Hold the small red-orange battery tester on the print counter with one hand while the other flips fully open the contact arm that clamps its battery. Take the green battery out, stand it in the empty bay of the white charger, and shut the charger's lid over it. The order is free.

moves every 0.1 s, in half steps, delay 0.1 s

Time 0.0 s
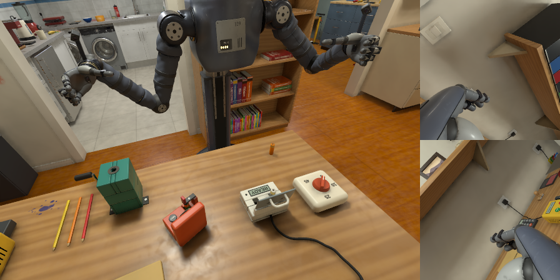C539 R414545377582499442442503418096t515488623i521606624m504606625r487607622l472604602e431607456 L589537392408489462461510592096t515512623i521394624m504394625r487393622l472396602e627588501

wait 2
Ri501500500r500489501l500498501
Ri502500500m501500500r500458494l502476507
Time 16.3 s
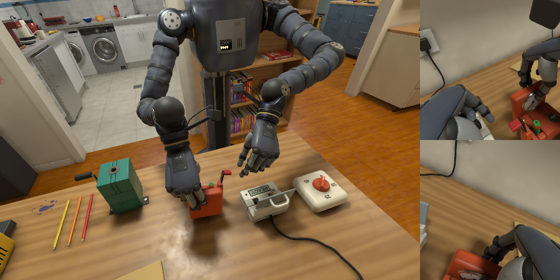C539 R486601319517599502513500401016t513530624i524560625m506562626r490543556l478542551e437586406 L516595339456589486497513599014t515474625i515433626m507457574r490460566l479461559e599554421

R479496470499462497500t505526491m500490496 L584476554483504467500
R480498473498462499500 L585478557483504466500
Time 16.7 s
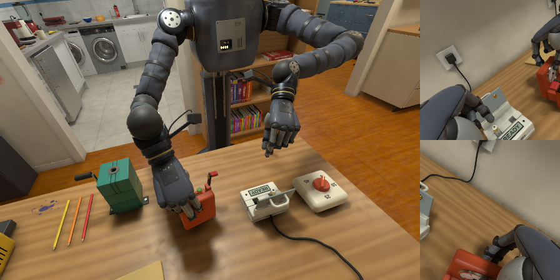C539 R482601313516598507540500408016t514530624i524560625m506562626r490543556l478542551e435580401 L535589350477594475504526596014t515474625i515433626m507457574r490460566l479461559e616548429

R482504476500466500500 L563486542489504474500
R485516479500470500500 L544490530492502482500
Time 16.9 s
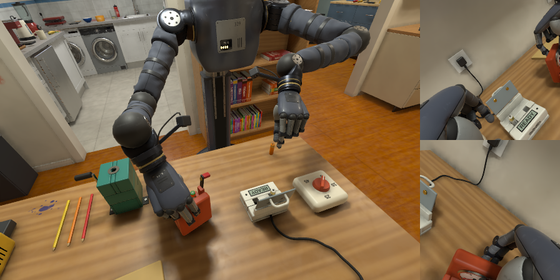C539 R479601311515598509553500415016t514530624i524560625m506562626r490543556l478542551e435577398 L544587355487594469508532594014t515474625i515433626m507457574r490460566l479461559e622545434

R491522486500478500500 L526494516495502490500
R495528492
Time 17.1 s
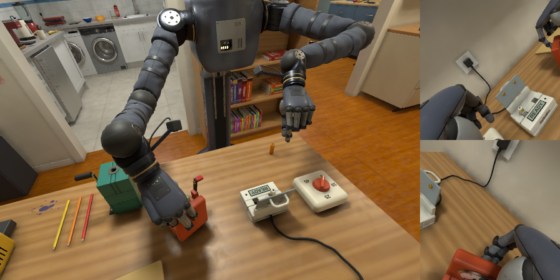C539 R478602308514598511562500422016t514530624i524560625m506562626r490543556l478542551e437574395 L549585358494594466511534593014t515474625i515433626m507457574r490460566l479461559e626543437

R498522499500498500500 L501500503501500498500
L499500502
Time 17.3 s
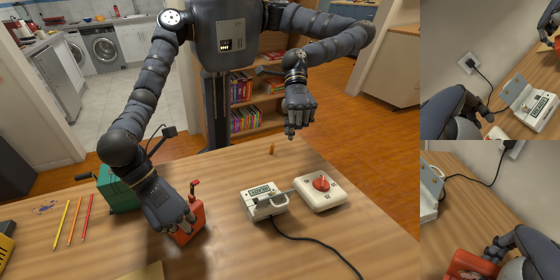C539 R477605307513598512566500424016t514530624i524560625m506562626r490543556l478542551e438573394 L550585359495594466512535593014t515474625i515433626m507457574r490460566l479461559e627543438

R499502502
hold
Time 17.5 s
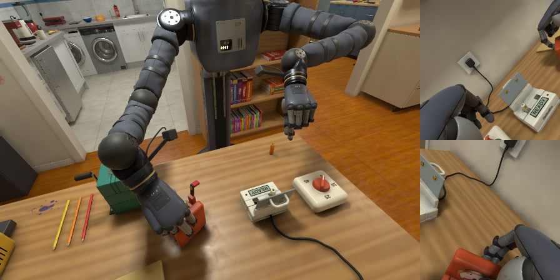C539 R477606307513598512566500425016t514530624i524560625m506562626r490543556l478542551e438573394 L550585359496594466512535593014t515474625i515433626m507457574r490460566l479461559e627543437

Rt505525492
R500504500t503512497i498493498m500495498
Rt500499500i500501500m500501500
Rt500499500i500502500m500502500
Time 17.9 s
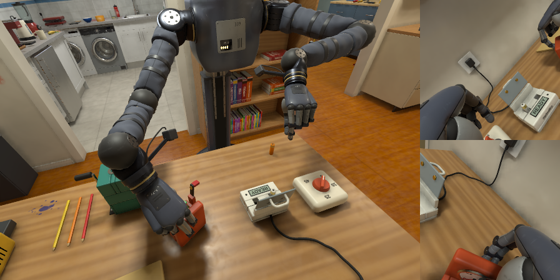C539 R477606307513598512566500424017t514529624i524560625m507562626r490543556l478542551e438573394 L550585359496594466512534593014t515474625i515433626m507457574r490460566l479461559e627543437

Rt500498500i500503500m500503500
R500502500t500497500i500503500m500504500
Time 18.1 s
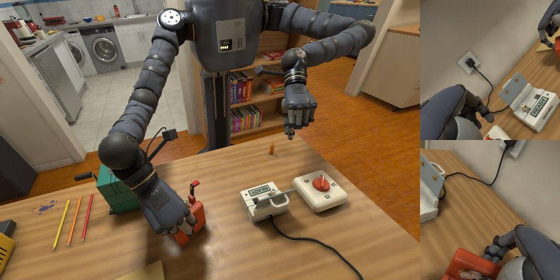C539 R477606307513598512566500424020t514528624i524562626m507563626r490543556l478542551e438573394 L550585359496594466512534593014t515474625i515433626m507457574r490460566l479461559e627543437

Rt500494500i500507500m500506500r500499502l500499502
Rt501496500r500497504
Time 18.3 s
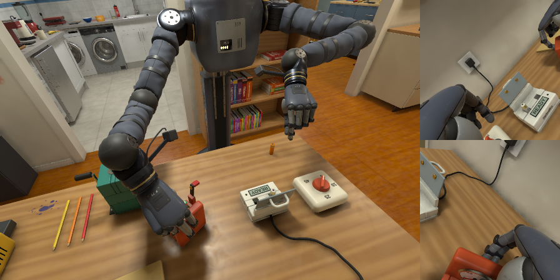C539 R477607307513598512566500424023t514527624i524564626m507566626r490543556l478542551e438573394 L550585359496594466512534593014t515474625i515433626m507457574r490460566l479461559e627543437

Rt501499500r500497505l501498505
Rr500499506l500499503
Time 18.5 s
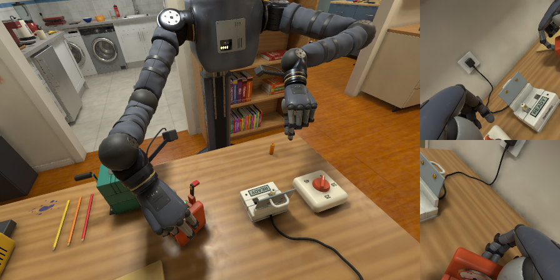C539 R477607307513598512566500424031t514523624i524568626m507569626r490542558l478541553e438573394 L550585359496594466512534593014t515474625i515433626m507457574r490460566l479461559e627543437

Rr500500504
Rr500501503l501499503
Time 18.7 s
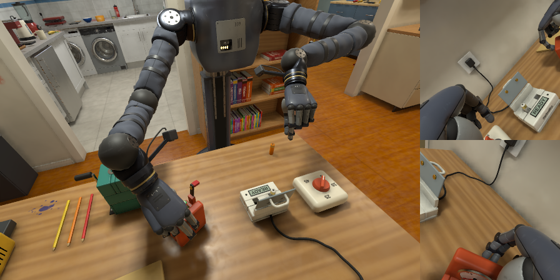C539 R477607307513598512566500424032t514523624i524569626m507570626r490540562l478540555e438573394 L550585359496594466512534593014t515474625i515433626m507457574r490460566l479461559e627543437

Rr500500502
Rr500500502l501499503
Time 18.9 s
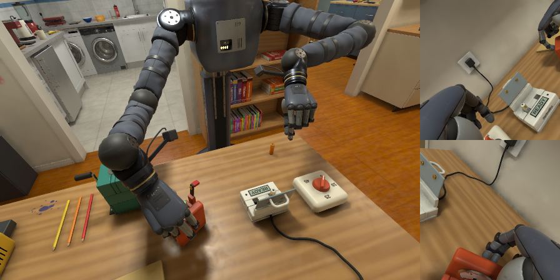C539 R477607307513598512566500424031t515524624i524570626m507570626r490540564l478540556e438573394 L550585359496594466512534593014t515474625i515433626m507457574r490460566l479461559e627543437

R500498500
R499484502l500500501
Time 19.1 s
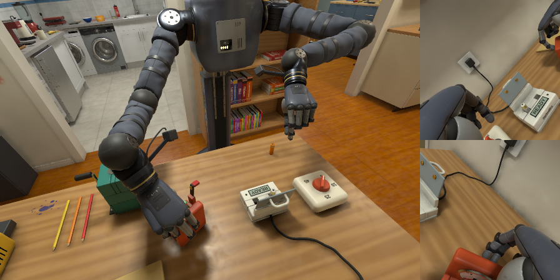C539 R477607307513598512566500424031t515524624i524570626m507570626r490540566l479539559e438573394 L550585359496594466512534593014t515474625i515433626m507457574r490460566l479461559e627543437

R499466502
R498458510490502503500
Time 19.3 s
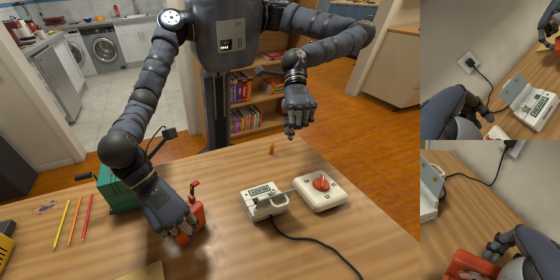C539 R477605307513598512566500425031t515524624i524570626m507570626r490540566l479539559e438573394 L550585359496594466512534593014t515474625i515433626m507457574r490460566l479461559e627543437

R498466523479504509500
R495482535472506513500
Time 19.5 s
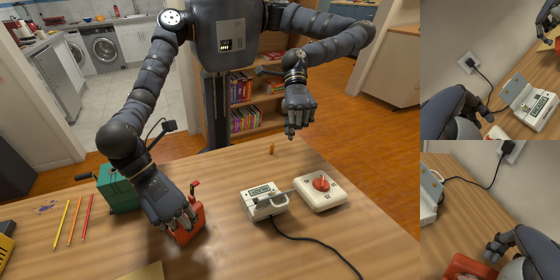C539 R477600308512599507565498424031t515524624i524570626m507570626r490540566l479539559e436573395 L550585359495594466512534593014t515474625i515433626m507457574r490460566l479461559e627543437

R495494541469508514500
R496500543468508516500
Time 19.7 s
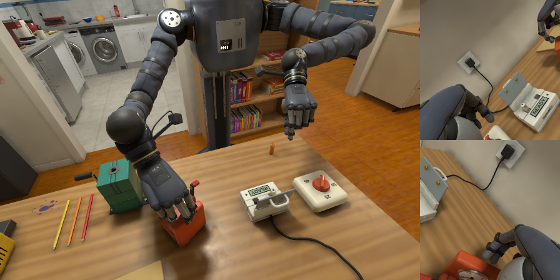C539 R476599312506600495563492423031t515524624i524570626m507570626r490540566l479539559e431577400 L550585359495594466512534593014t515474625i515433626m507457574r490460566l479461559e627543437

R497502542466506515500
R496504539466506515500
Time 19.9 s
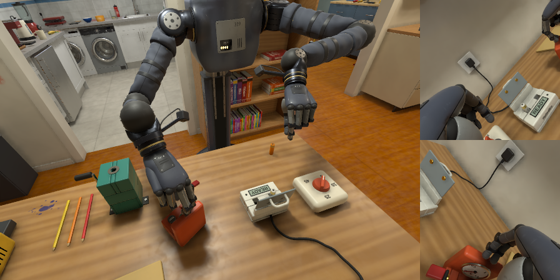C539 R475599316500598483561486422031t515524624i524570626m507570626r490540566l479539559e426581406 L550585359495594466512534593014t515474625i515433626m507457574r490460566l479461559e627543437

R496506537471506514500
R497506531476506512500
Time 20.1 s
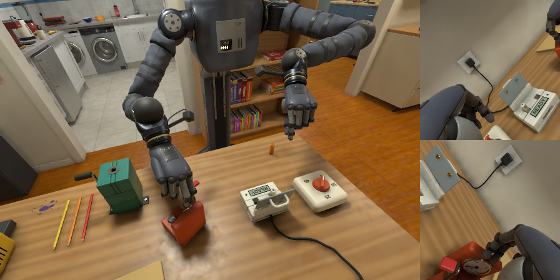C539 R475599320494595471560480423031t515524624i524570626m507570626r490540566l479539559e422585413 L550585359495594466512534593014t515474625i515433626m507457574r490460566l479461559e627543437

R499504523482504508500
R499502513490502505500
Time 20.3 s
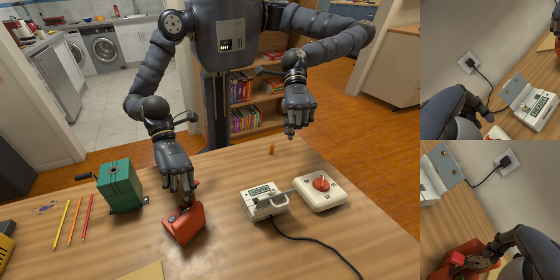C539 R474599323490592463560476424031t515524624i524570626m507570626r490540566l479539559e420587418 L550585359496594466512534593014t515474625i515433626m507457574r490460566l479461559e627543437

R500502504495502502500
hold
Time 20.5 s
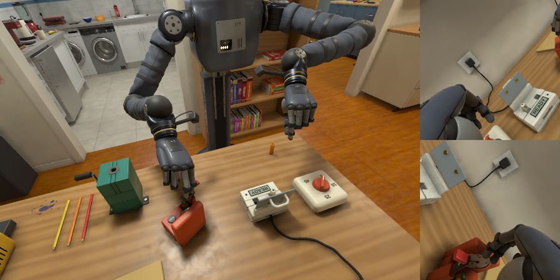C539 R474599324489591460560474424031t515524624i524570626m507570626r490540566l479539559e419589420 L550585359496594466512534593014t515474625i515433626m507457574r490460566l479461559e627543437

hold
R500502500t500501500i500498500m500498500
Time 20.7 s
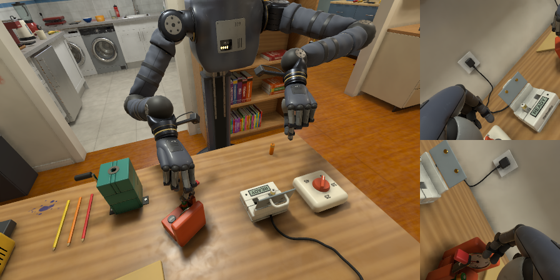C539 R474600324488591459559474424031t515524624i524570626m507570626r490540566l479539559e419589421 L550585359496594466512534593014t515474625i515433626m507457574r490460566l479461559e627543437

R500514500502498501500t501503499m500498499
R499528502t501511498i499494499m499494498r500500499l500500499
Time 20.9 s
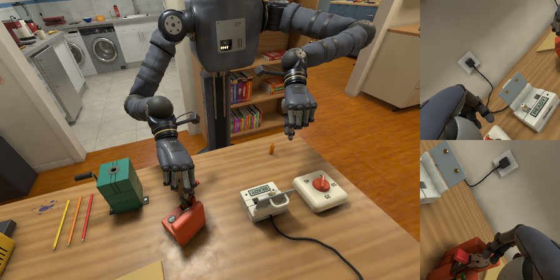C539 R474600324488591459559474424030t515524624i524569626m507569626r490540566l479539559e419589421 L550585359496594466512534593014t515474625i515433626m507457574r490460566l479461559e627543437

R499536502t500501500i499498500m500498500r499500500l500500501
R500534500t501508499i499495499m500495499r500500499l500500499
